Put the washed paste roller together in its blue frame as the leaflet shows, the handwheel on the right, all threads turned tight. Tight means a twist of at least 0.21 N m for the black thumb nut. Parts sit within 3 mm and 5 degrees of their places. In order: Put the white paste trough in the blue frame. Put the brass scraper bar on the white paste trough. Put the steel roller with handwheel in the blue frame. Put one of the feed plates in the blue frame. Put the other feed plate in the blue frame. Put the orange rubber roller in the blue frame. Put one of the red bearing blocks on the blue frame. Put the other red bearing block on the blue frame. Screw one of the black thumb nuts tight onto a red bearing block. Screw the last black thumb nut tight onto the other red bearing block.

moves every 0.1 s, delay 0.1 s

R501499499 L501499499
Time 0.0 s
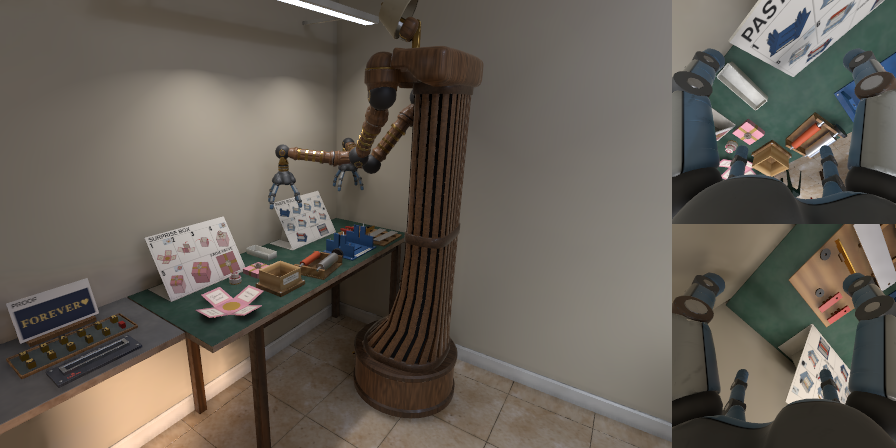C517 R519634897500600500446500416195t500390679i609500679m500609679r391500679e550582799 L426634781500600500554500584196t500610679i610500679m500390679r390500679e530569778

Le497494505
Le497486513
Le497480517
Le496478518
Le496477518
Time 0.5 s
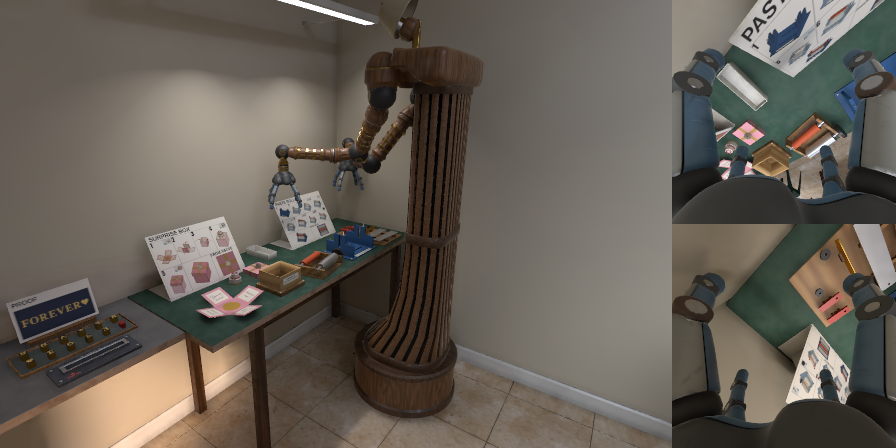C517 R519634897500600500446500416195t500390679i609500679m500609679r391500679e550582799 L426634781500600500554500584196t500610679i610500679m500390679r390500679e531564783

Le495477517
Le494477515
Le493477514
Le492476514
Le491475513
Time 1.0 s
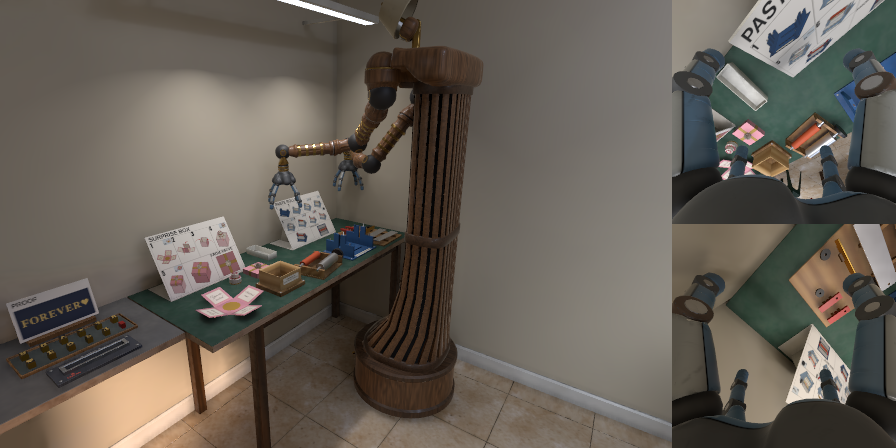C517 R519634897500600500446500416195t500390679i609500679m500609679r391500679e550582799 L426634781500600500554500584196t500610679i610500679m500390679r390500679e529552792

Le491475512
Rt500503500i497500500m500497500r503500500 L501499497t500497500i497500500m500503500r504500500e491478510
Rt500509500i491500500m500491500r509500500 L502499487500499500500t500491500i491500500m500509500r509500500e494488505
Rt500512500i488500500m500488500r512500500 L503499475500498500500t500488500i488500500m500512500r512500500
Rt500510500i489500500m500489500r511500500 L505499462500496500500t500490500i489500500m500511500r511500500
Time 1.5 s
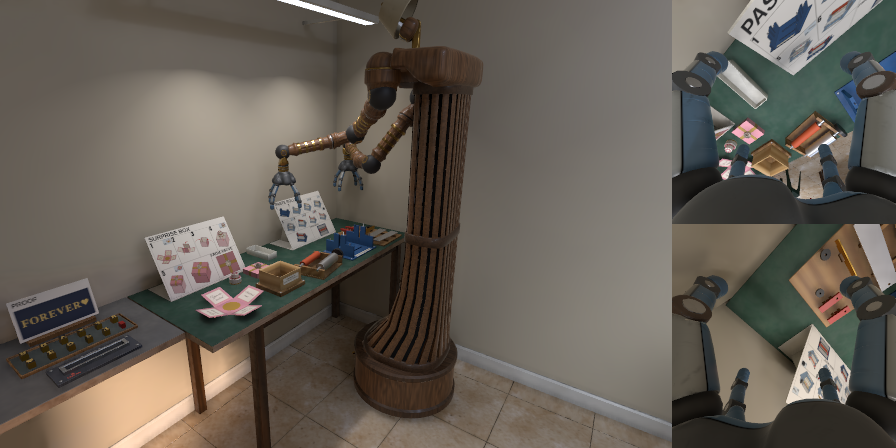C517 R519634897500600500446500416187t500397679i603500679m500603679r397500679e550582799 L426634778500600500553500585187t500603679i603500679m500397679r397500679e527540798

Rt500507500i489500500m500489500r511500500 L506499452500495500500t500493500i489500500m500511500r511500500
Rt500505500i489500500m500489500r511500500 L506500447500495500500t500495500i489500500m500511500r511500500
Rt500505500i489500500m500489500r511500500 L506500447500495500500t500495500i489500500m500511500r511500500e487507493
Rt500506500i489500500m500489500r511500500 L507500448500495500500t500494500i489500500m500511500r511500500e485506492
Rt500508500i489500500m500489500r511500500 L507500447499495499500t500492500i489500500m500511500r511500500e483508490
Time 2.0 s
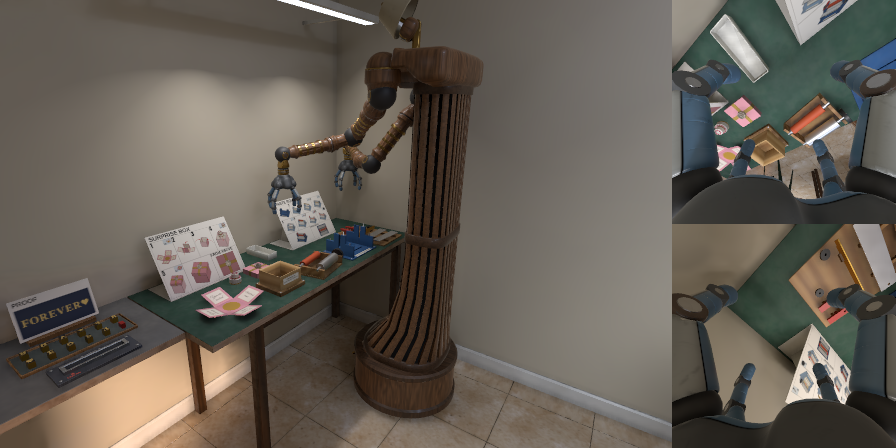C517 R519634897500600500446500416158t500408679i586500679m500586679r414500679e550582799 L429634752499600501545500589158t500592679i586500679m500414679r414500679e524544795

Rt500508500i489500500m500489500r511500500 L507500446499495499500t500492500i489500500m500511500r511500500e481510488
Rt500509500i491500500m500491500r509500500 L507500446500495500500t500491500i489500500m500512500r512500500e480510487
Rt500509500i496500500m500496500r504500500 L507499447500495500500t500491500i488500500m500512500r512500500
Rt500509500i497500500m500497500r503500500 L507499447499495500500t500491500i488500500m500512500r512500500
Rt500498500 L507500448500495500500t500491500i488500500m500512500r512500500
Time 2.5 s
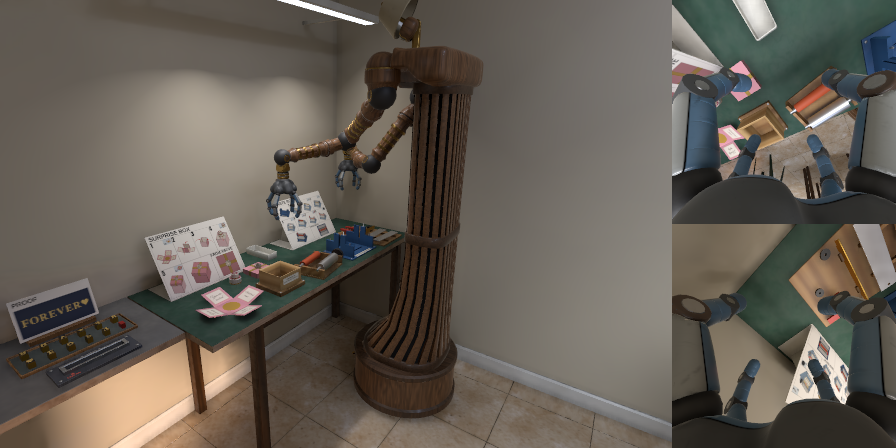C517 R519634897500600500446500416132t500422679i573500679m500573679r427500679e550582799 L433634722500600500537500593128t500578679i569500679m500431679r431500679e514549789

Rt500506499i484500498m500484498r516500498 L507500447500495500500t500491500i488500500m500512500r512500500
Rt500503500i499500500m500499500r501500500 L507500447500494500500t500489500i488500500m500512500r512500500
Ri502500500m500502500r498500500 L507499447499494500500t500488500i488500500m500512500r512500500e470505479
Rt500502500 L507499447499495500500t500488500i487500500m500513500r513500500e467500479
L507499448500495500500t500487500i487500500m500513500r513500500e469503475
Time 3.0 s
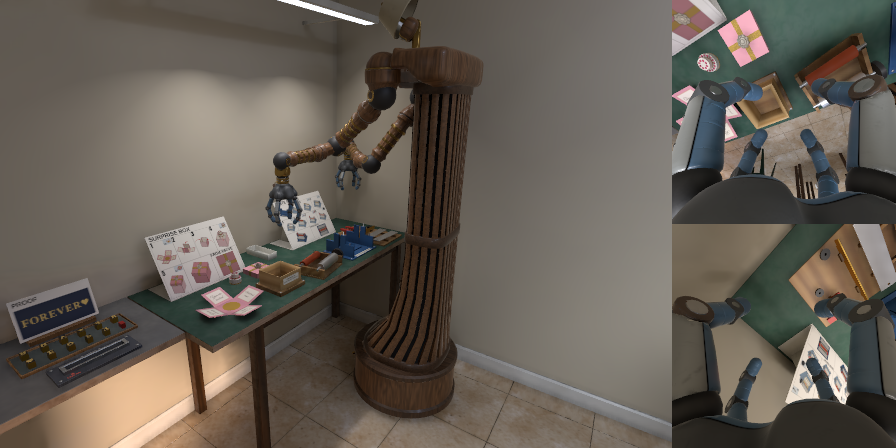C517 R519634897500600500446500416123t500427679i570500679m500570679r430500679e550582799 L437634693500600500527500596094t500562679i552500679m500449679r449500679e500555777

L507500448500495500500t500487500i494500500m500506500r506500500e472508470
L507500448499495500500t500487500i494500500m500506500r506500500e474510468
L507499447499495500500t500491500i498500500m500502500r501500500e475509467
L508500448500495500500t500492497i484500495m500516495r515500495
L508502448500495501500t500497500i498500500m500501500r501500500
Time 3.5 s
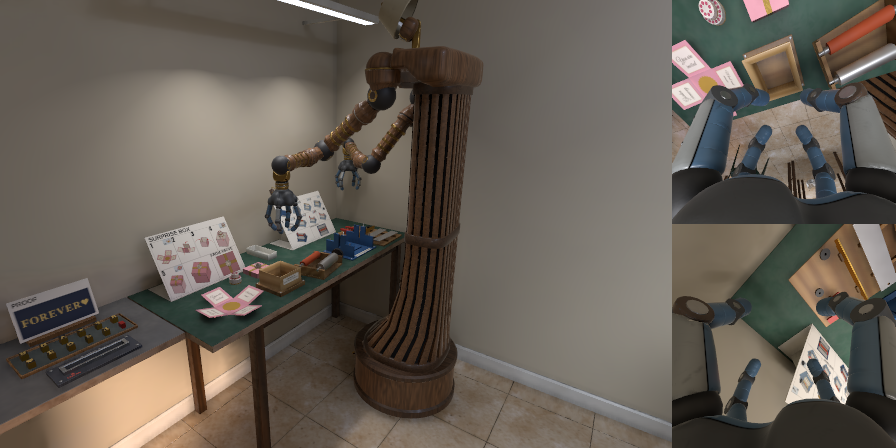C517 R518634897500600500446500416123t500428679i571500679m500571679r429500679e550582799 L440634664501600501518499598065t500544679i541500679m500459679r459500679e484558760

L508505448499495501500t500495499i495500498m500506498r506500498
L508509450499494500500t500489497i488500495m500512495r512500495
L507515453499494500500t500499500i502500500m500498500r498500500
L506521457499494501500i507500502m500493502r493500502
L505526462499494501500i511500504r489500504
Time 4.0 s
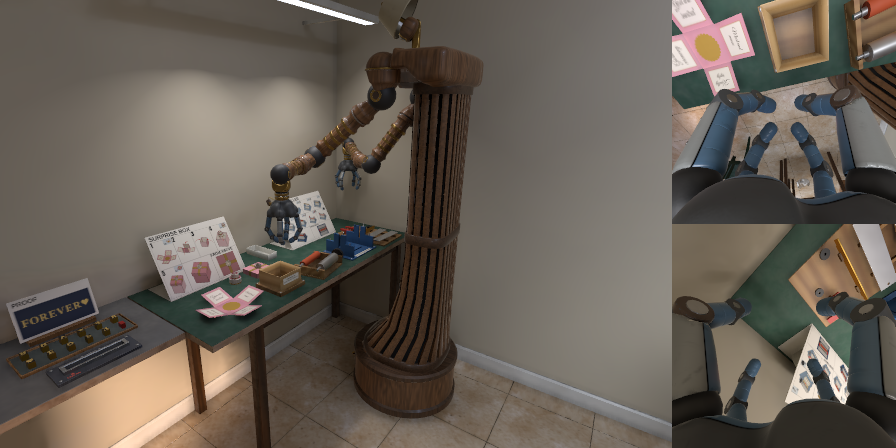C517 R518634897500600500446500416123t500428679i571500679m500571679r429500679e550582799 L444640636501600501507499600047t500536677i531500676m500469676r469500676e473564737

L506532468t500502501m500494502e503515469
L505538473
L504543479
L502547485
L502547491
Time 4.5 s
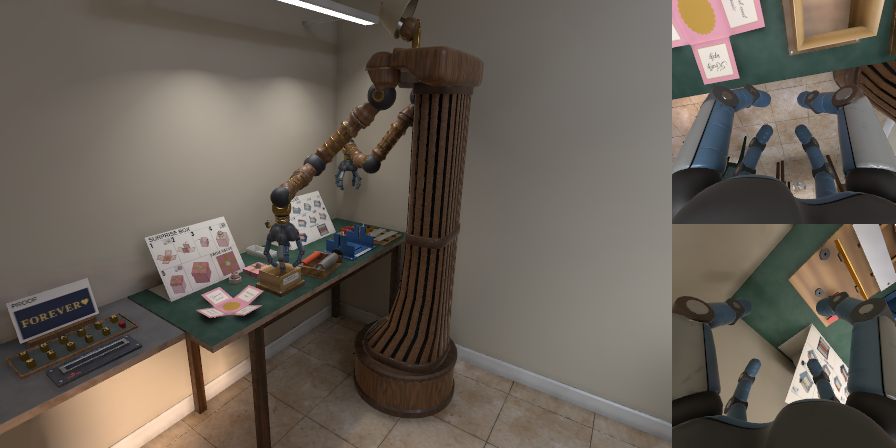C517 R518634897500600500446500416123t500428679i571500679m500571679r429500679e550582799 L446661620501600501503499600059t500540679i539500679m500461679r461500679e474571719

L502543496e508510487
L501533500
L500522501
L500510501
hold
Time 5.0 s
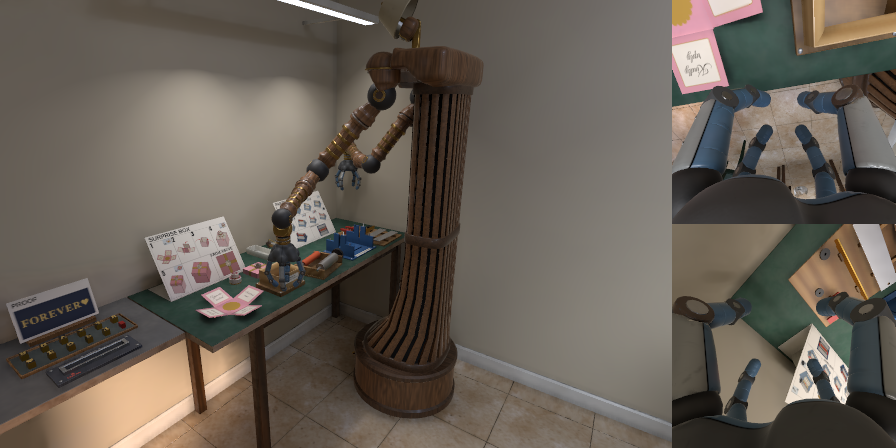C517 R518634897500600500446500416123t500428679i571500679m500571679r429500679e550582799 L446680618501600501503499600059t500540679i539500679m500461679r461500679e478576711

hold
L502499501
hold
hold
R502499500 L502498500
R503499500
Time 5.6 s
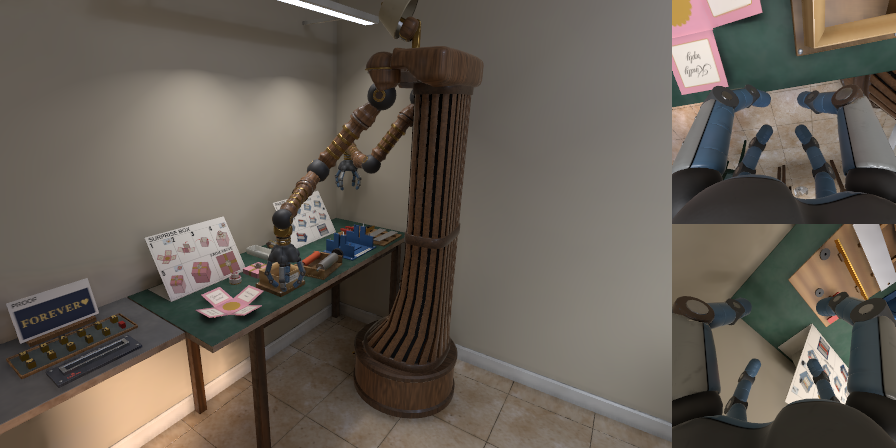C517 R518634897500600500446500416123t500428679i571500679m500571679r429500679e550582799 L446680618500600500503500600059t500540679i539500679m500461679r461500679e478577711

hold
L502499501
hold
hold
B500502501
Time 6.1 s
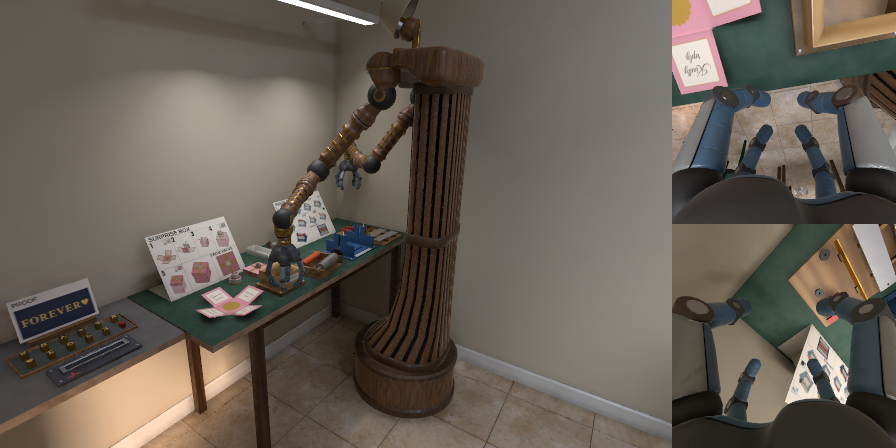C517 R519634897500600500446500416123t500428679i571500679m500571679r429500679e550582799 L446680618500600500503500600059t500540679i539500679m500461679r461500679e479577712

B499507504
B498513509
B498520513
B497526517
B496532520
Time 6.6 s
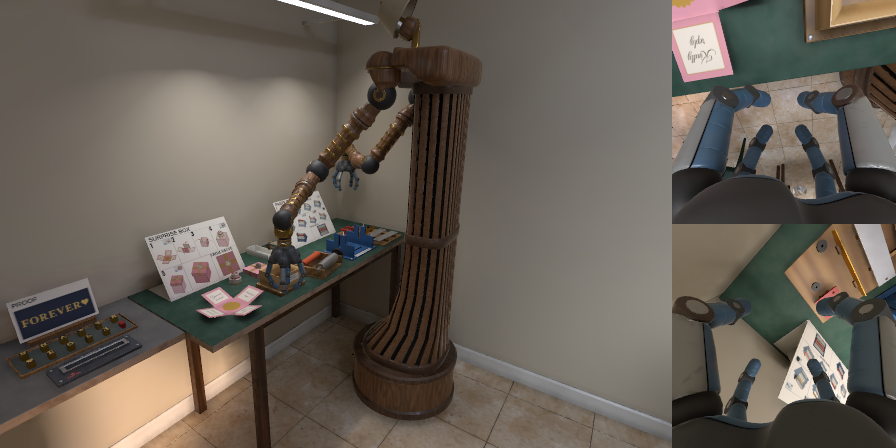C517 R513634891500600500448500415123t500428679i571500679m500571679r429500679e546582793 L447680610500600500500500600059t500540679i539500679m500461679r461500679e477577704

B495538524
B494543527
B493546530
B493549532
B492553534
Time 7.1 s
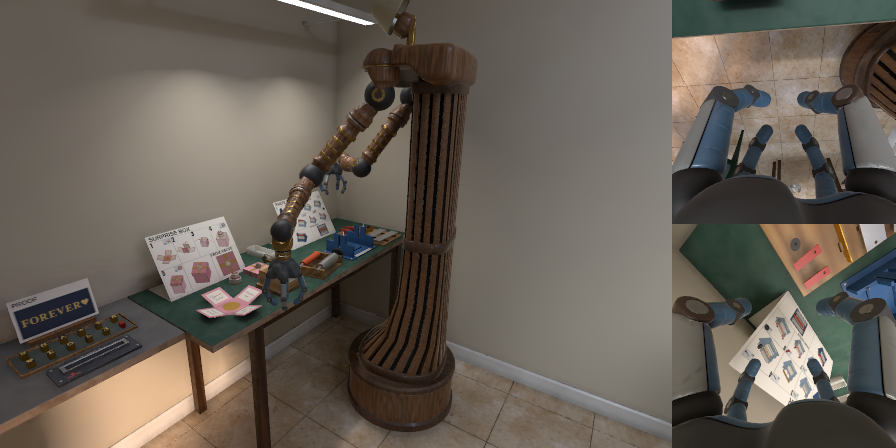C517 R490634861500600500457500410123t500428679i571500679m500571679r429500679e532582768 L451680576500600500491500600059t500540679i539500679m500461679r461500679e472577672

B492555536
B492557537
B491558537
B491557537
B492556537
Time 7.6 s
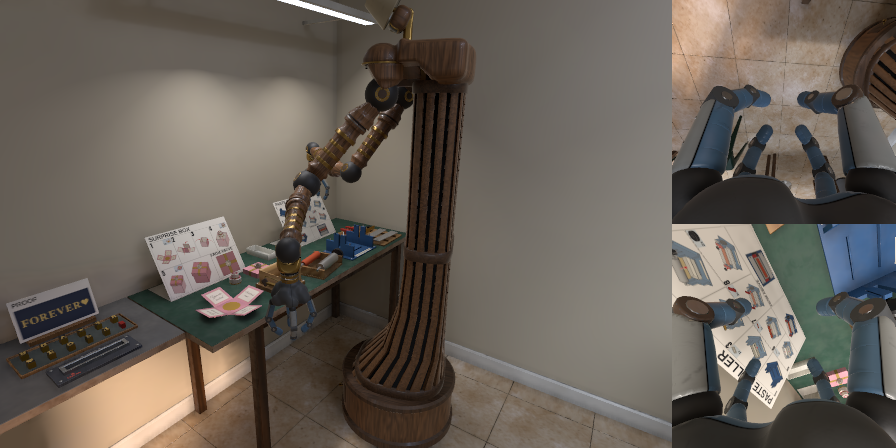C517 R462634816500600500469500405123t500428679i571500679m500571679r429500679e517582729 L463680528500600500477500597059t500540679i539500679m500461679r461500679e471577626

B492555535
B492552533
B493549532
B494545530
B495541527
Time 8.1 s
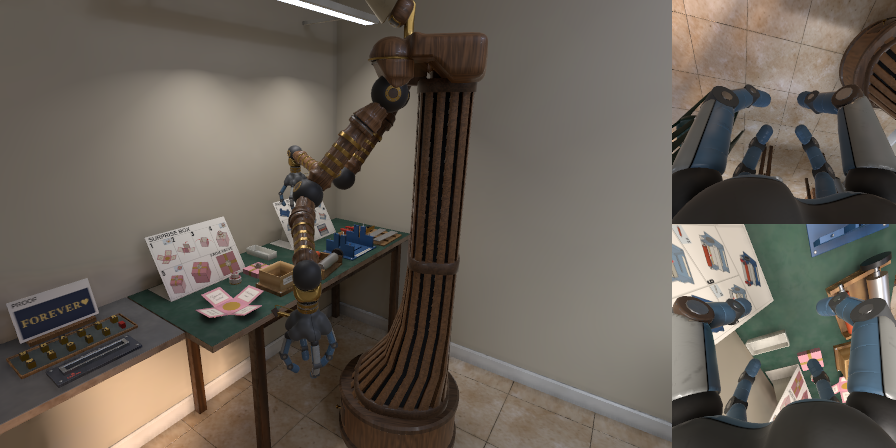C517 R442634769500600500482500402123t500428679i571500679m500571679r429500679e508582691 L481680484500600500464500593059t500540679i539500679m500461679r461500679e476577582

B495536523
B496531520
B497525516
B498518512
B498512507
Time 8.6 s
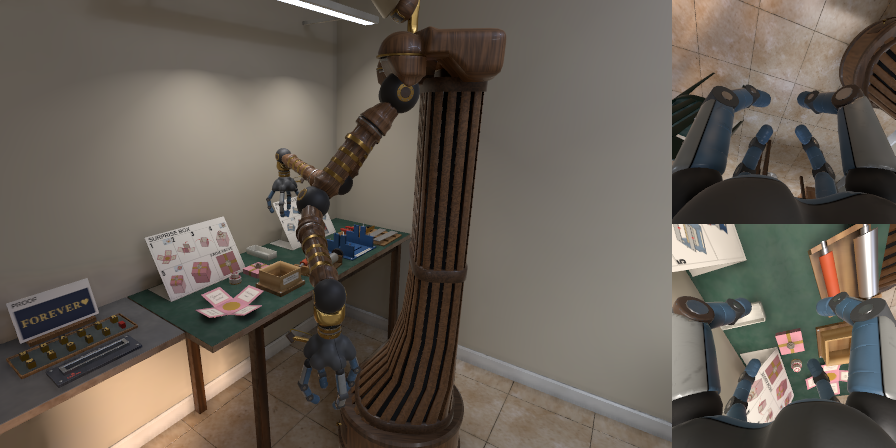C517 R432634737500600500491500400123t500428679i571500679m500571679r429500679e504582666 L496680457500600500456500590059t500540679i539500679m500461679r461500679e482577555

B499505503
hold
hold
hold
hold
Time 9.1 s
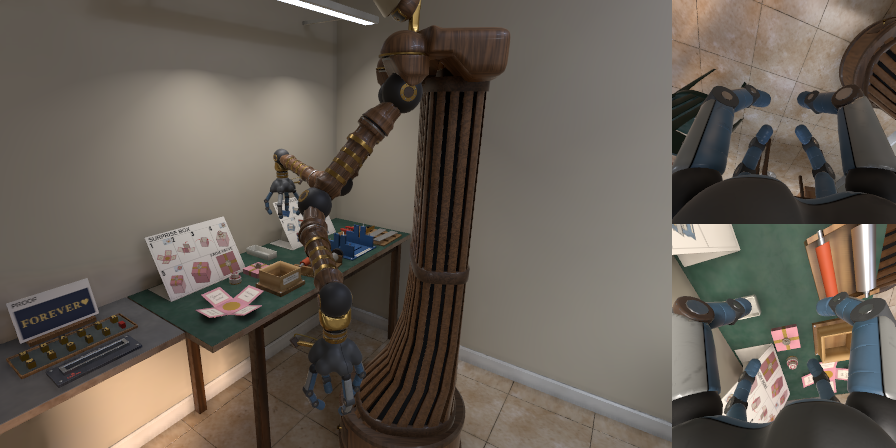C517 R431634733500600500492500400123t500428679i571500679m500571679r429500679e504582662 L498680454500600500455500589059t500540679i539500679m500461679r461500679e483577551

hold
hold
hold
hold
hold
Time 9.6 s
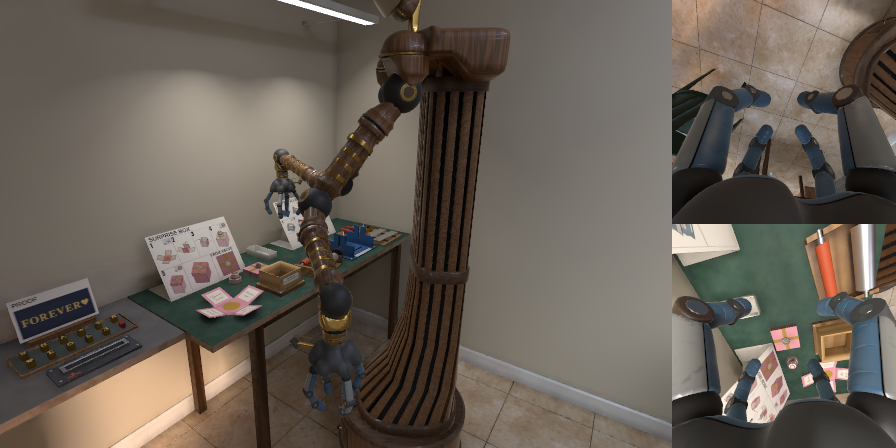C517 R431634733500600500492500400123t500428679i571500679m500571679r429500679e504582661 L498680453500600500455500589059t500540679i539500679m500461679r461500679e483577550

R501503501e498502500 L501502501e500503499
R501509500e498508500 L501509500e500509499
R501516500e499516500 L501516500e500516499
R501522500e499520501 L501521501e501520499
R501525501e500521501 L501524501e502522499
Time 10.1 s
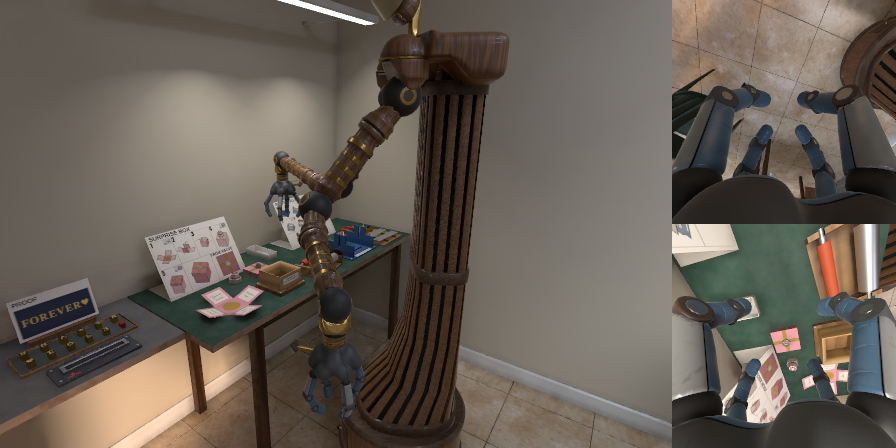C517 R431638733500600500492500400123t500428679i571500679m500571679r429500679e505586662 L498685453500600500455500589059t500540679i539500679m500461679r461500679e483581550

R502522502e499520501 L501522501e501521499
R502520502e499520500 L501519501e500520500
R501519501e498519500 L501517501e499519500
R501519500e498519500 L501518501e499519500
R501520500e498519500 L501519501e500520499
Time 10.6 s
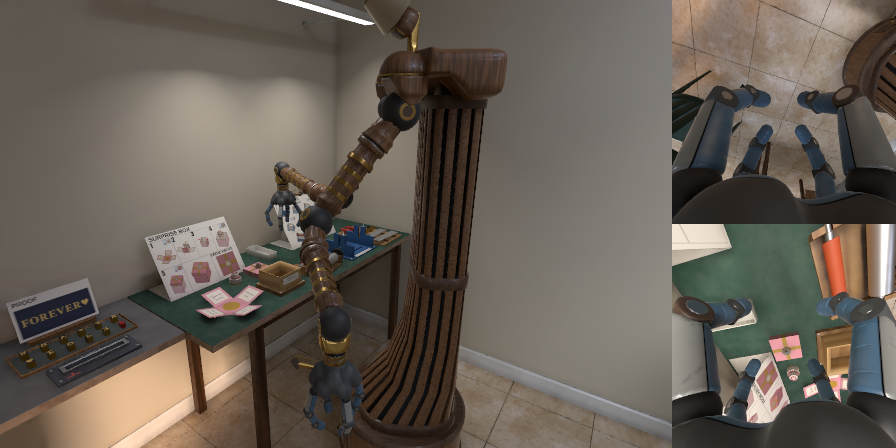C517 R431651733500600500492500400123t500428679i571500679m500571679r429500679e505598662 L498697453500600500455500589059t500540679i539500679m500461679r461500679e484592550

R501520501e498519500 L501519501e500520499
R501517501e497518500 L501516501e499519500
R501511501e496516499 L501511501e497516501
Le498508500
hold
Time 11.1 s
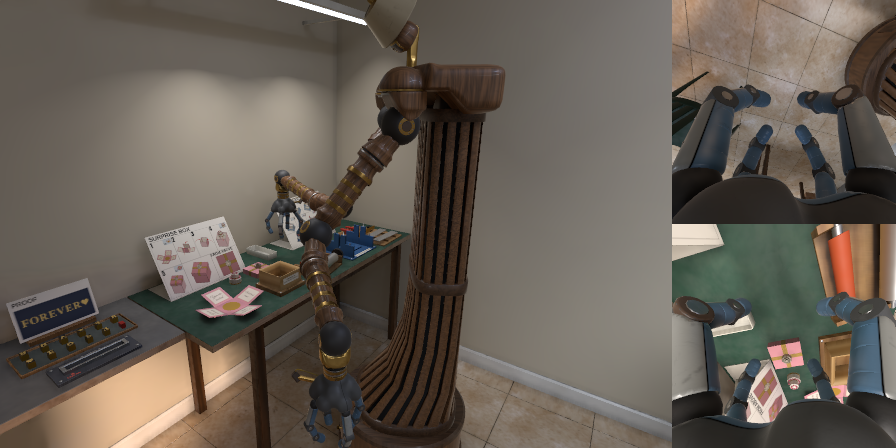C517 R431661733500600500492500400123t500428679i571500679m500571679r429500679e505609661 L498707453500600500455500589059t500540679i539500679m500461679r461500679e483603550

hold
hold
hold
R494500506500506500500
R486501512500513500500
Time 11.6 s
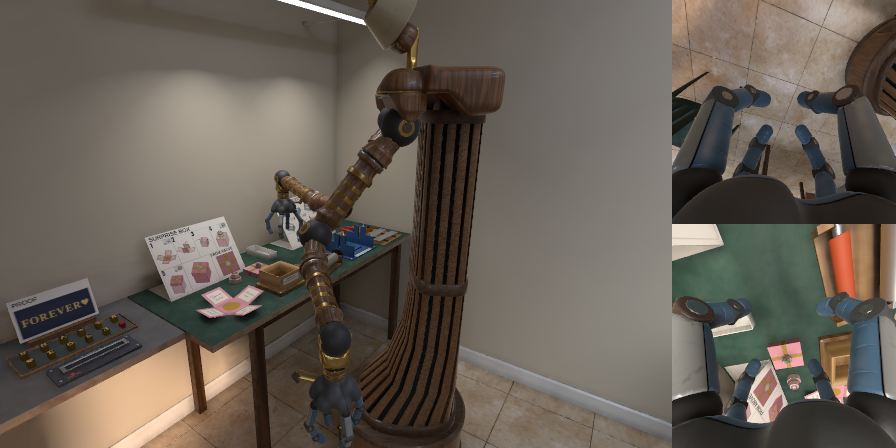C517 R431661733500600500492500400123t500428679i571500679m500571679r429500679e504609661 L499707453500600500455500589059t500540679i539500679m500461679r461500679e483603550

R482501515500517500500
R481501516500518500500
R480500516500518501500
R480499515501518501500e474481507
R480499516501518501500e475480508
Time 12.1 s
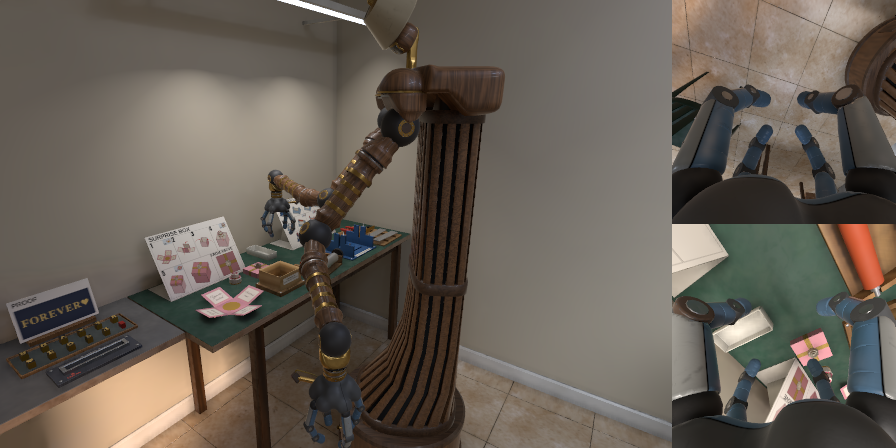C517 R421661740501600499462500407123t500428679i571500679m500571679r429500679e491601665 L498707453500600500455500589059t500540679i539500679m500461679r461500679e483603551

R480500516501518501500e477481512 L501499500
R480500516500518501500e479482514
R481500515500518501500e479483515
R481501515501517500500e481483516
R481501515501517501500e483484517
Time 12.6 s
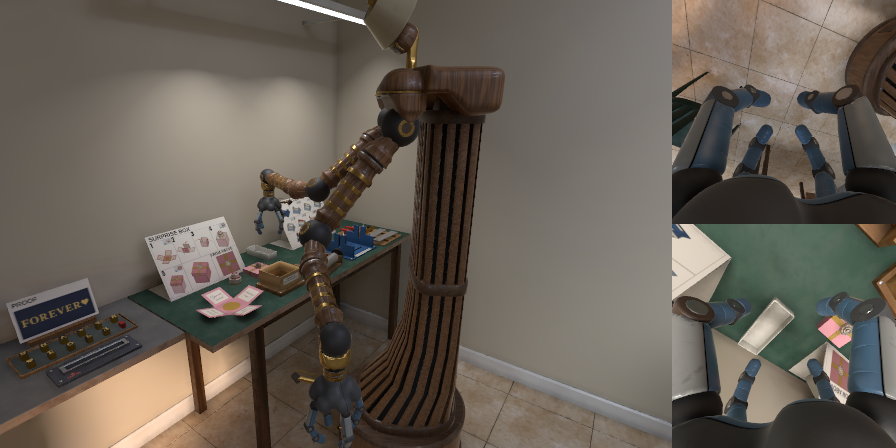C517 R409662748500600499432500426123t500428679i571500679m500571679r429500679e479590672 L498707453500600500455500589059t500540679i539500679m500461679r461500679e483603550

R482502514501518501500e484485518
R484505513500518501500e486487518
R486507512500518501500e488488518
R488509511500518501500
R488512510501516501500
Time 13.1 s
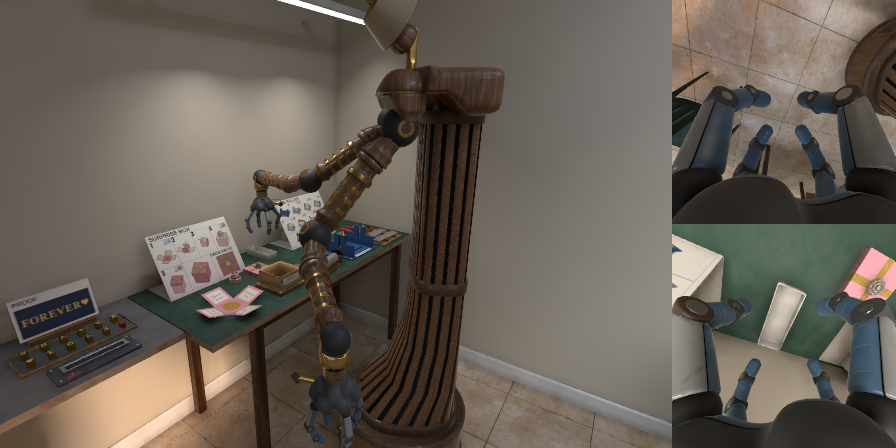C517 R399664756501600500411500454123t500428679i571500679m500571679r429500679e470582681 L498707453500600500455500589059t500540679i539500679m500461679r461500679e483604550

R490517509501513501500 L501499501
R492526508500513501500
R493533506500513501500
R497530504500510501500
R500522501500506501500
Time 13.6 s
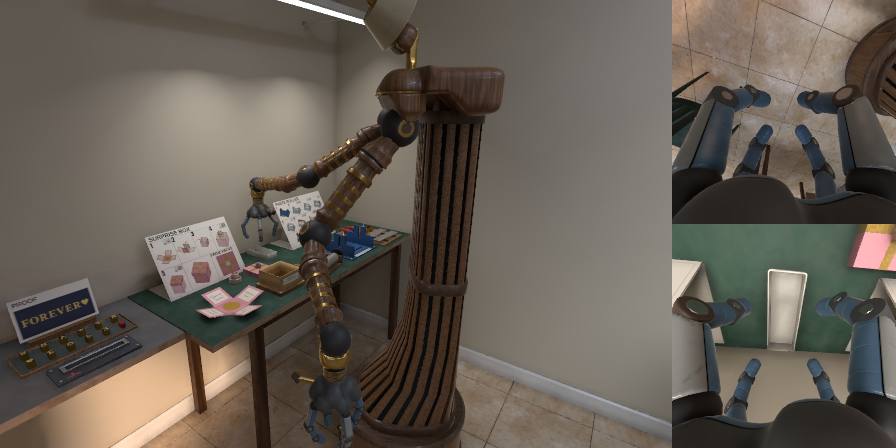C517 R393677760501600500402501481123t500428679i571500679m500571679r429500679e468580693 L498707453500600500455500589059t500540679i539500679m500461679r461500679e483603550

R502511500500503501500
hold
hold
R501500500
hold
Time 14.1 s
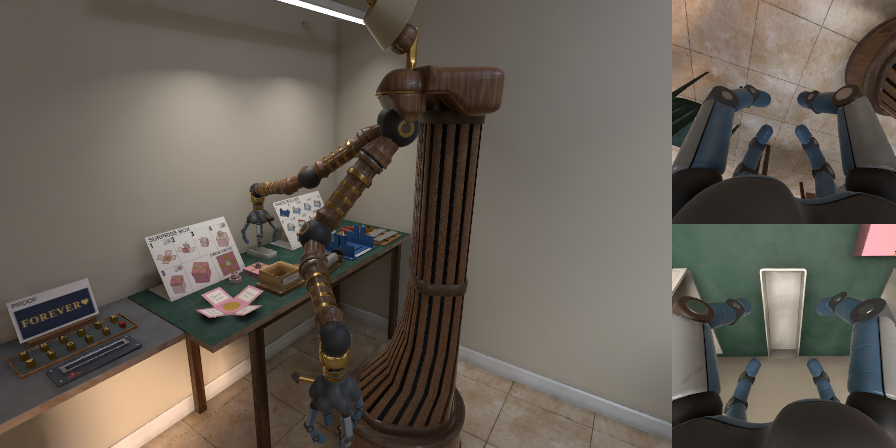C517 R392683760500600500401500487123t500428679i571500679m500571679r429500679e469582696 L498707453500600500455500589059t500540679i539500679m500461679r461500679e483603550

hold
R502509501
R503519500e501500514
R503526500e502501520
R502527501e504501525
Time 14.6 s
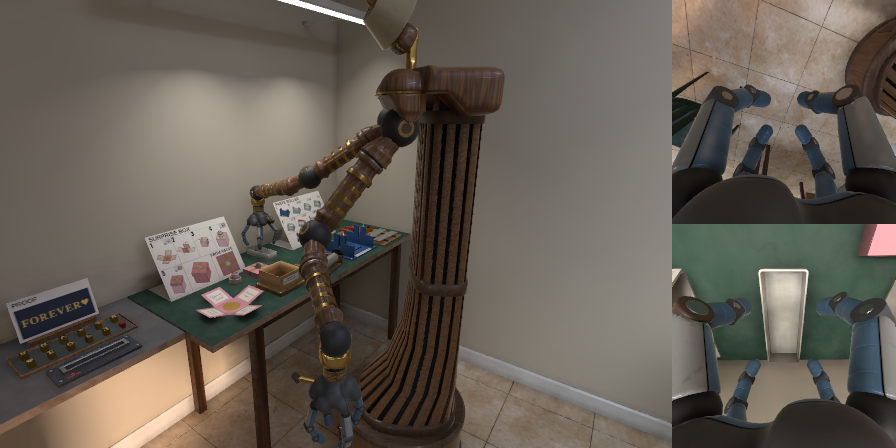C517 R392689760500600500401500487123t500428679i571500679m500571679r429500679e470582701 L498707453500600500455500589059t500540679i539500679m500461679r461500679e483603550

R502524501
R502516501
R502507500
hold
hold
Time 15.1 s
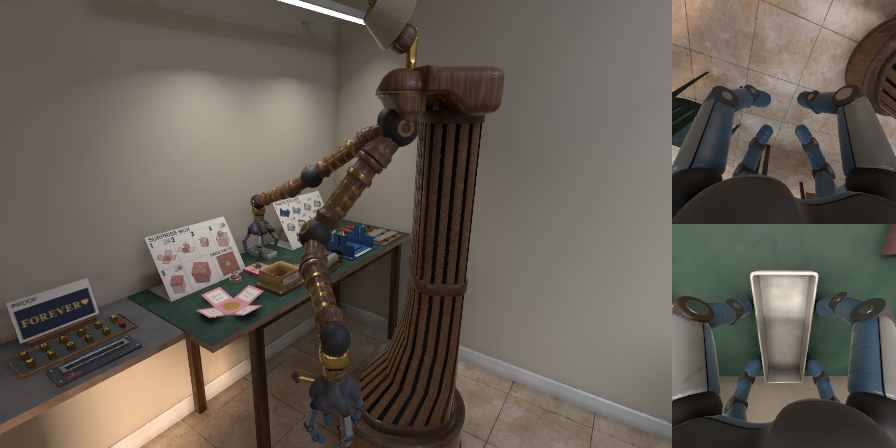C517 R393698760500600500401500487123t500428679i571500679m500571679r429500679e471583708 L498707453500600500455500589059t500540679i539500679m500461679r461500679e483603550

Rt500503500i497500500m500497500r503500500
Rt500509500i492500500m500492500r508500500
R502499501t500512500i488500500m500488500r512500500
Rt500512500i488500500m500488500r512500500
Rt500502500i496500500m500496500r504500500
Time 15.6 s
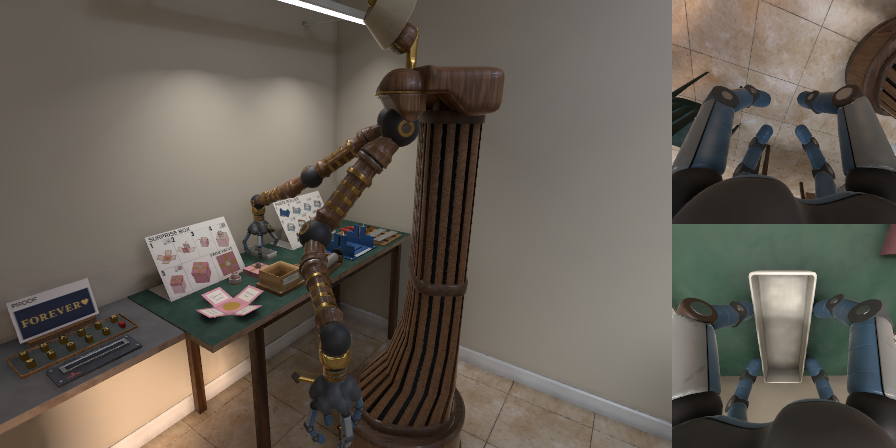C517 R392698760500600500401500487109t500436679i565500679m500565679r435500679e471583707 L498707453500600500455500589059t500540679i539500679m500461679r461500679e483603550

Rt500505499i491500498m500491498r509500498
Rt500510497i484499496m500484496r515500496
Rt500512497i482499496m499483496r518501496
Rr516502497
hold
Ri485497497
hold
Ri485496497m497486497
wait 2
R502498500
hold
Ri485495497m496486497r515504497
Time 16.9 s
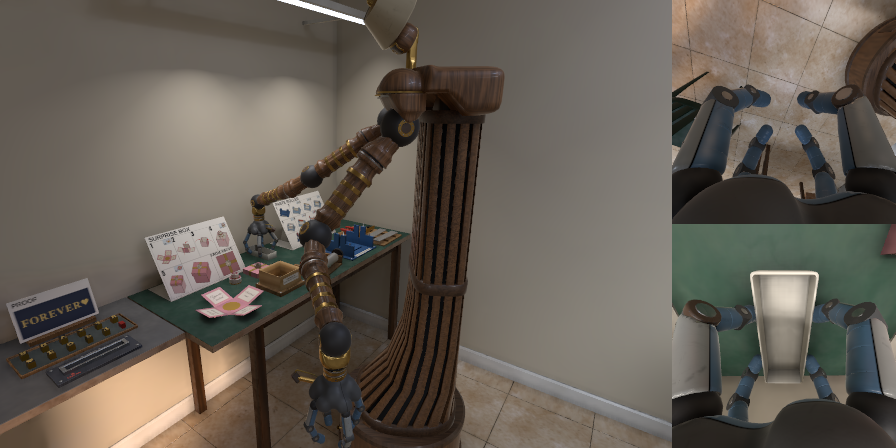C517 R392698760500600500401500487098t500441678i559501678m501558678r441499678e471583707 L498707453500600500455500589059t500540679i539500679m500461679r461500679e483603550

hold
R502498500
hold
R502494500
R502487500
R502477500i485494497m495486497
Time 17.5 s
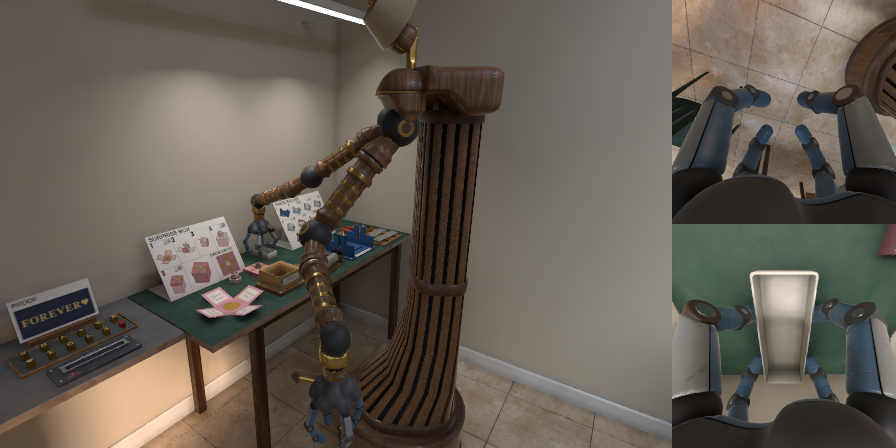C517 R393697760500600500401500487098t500441678i559501678m501559678r441499678e471583706 L498707453500600500455500589059t500540679i539500679m500461679r461500679e483603550

R502466500
R501457500
R501452500e490487480
R503451501e490485481
R506451501t500511498i485493497r515505497e492487484
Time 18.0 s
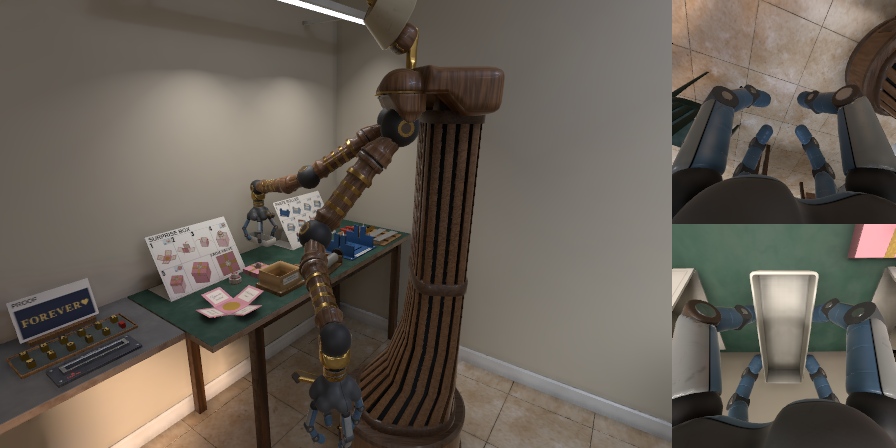C517 R393675760499600500401499487098t500441678i559501678m501558678r441499678e469581692 L498707453500600500455500589059t500540679i539500679m500461679r461500679e483603550

R513456503500503499500e495491485
R522466505500507499500e499495485
R532478506500511499500e502501485
R540489508500515499500e505505486
R546496509499517499500e507508487
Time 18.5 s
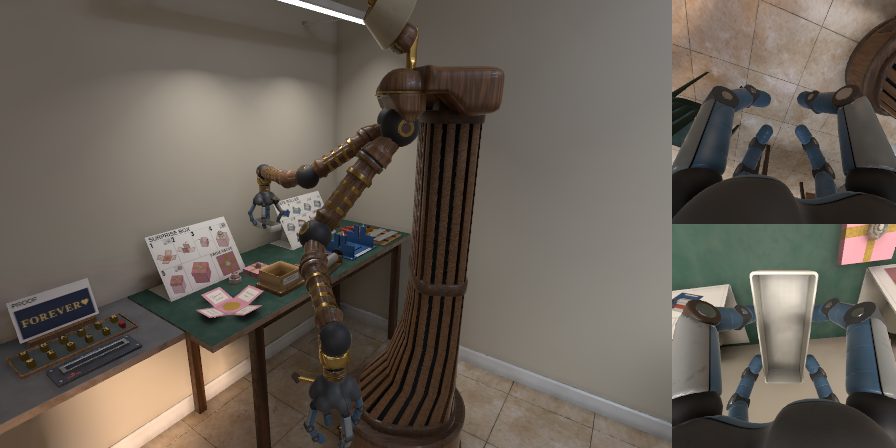C517 R404657762499600500400499499098t500441678i559500678m501558678r441499678e468578680 L498707453500600500455500589059t500540679i539500679m500461679r461500679e483603550

R549498509499518499500i485492497m494486497e508509488
R551500509500518498500e509510489
R551501510500518498500e509509491
R551501510499518499500e507507494
R551501510499517499500e506506495
